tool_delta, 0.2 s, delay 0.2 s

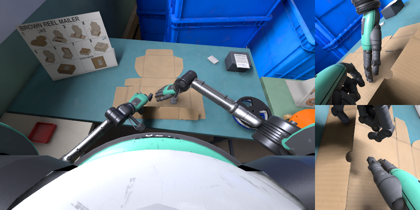R 81 605 319, 27 95 -12, -83 30 48, 30, tips 55 104 74, 27 143 97, 4 153 102, -18 145 97, -40 123 86. L -56 583 285, 19 95 26, -53 32 -78, 29, tips 16 -16 107, 16 -78 108, 6 -43 74, -10 -40 66, -22 -39 60. Base. Head 0 63. Camera 627, 0 90 44, 100 0 0

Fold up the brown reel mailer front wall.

R505496517513502497485t500500500i500500500m509478519r500499501l500500500 L494495505501500500498t497499499i500500500m501500500r500500499l500500500 B500500500
